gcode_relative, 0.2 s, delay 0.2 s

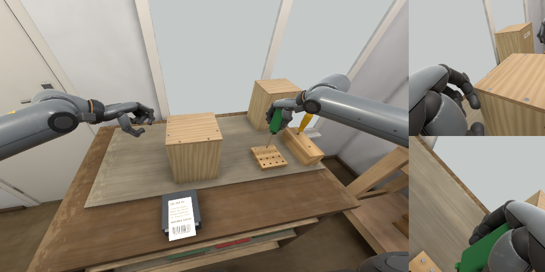R 574 -365 194, 2 0 -100, 96 29 2, 35, tips 6 20 122, 25 68 124, 6 74 124, -15 76 121. L 538 126 253, -2 -46 -89, -81 52 -25, 8, tips 17 -30 107, 25 -64 109, 6 -44 75, -13 -40 66. Base. Head -8 43. Camera 131 -10 575, 73 -10 -68, -14 -99 0

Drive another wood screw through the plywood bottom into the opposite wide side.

T1 G91 G1 X-0.3 Y0.3 Z21.6 A0.0 B0.0 C0.0 S19.5
T2 G91 G1 X0.0 Y0.0 Z0.0 A0.0 B0.0 C0.0 S7.8
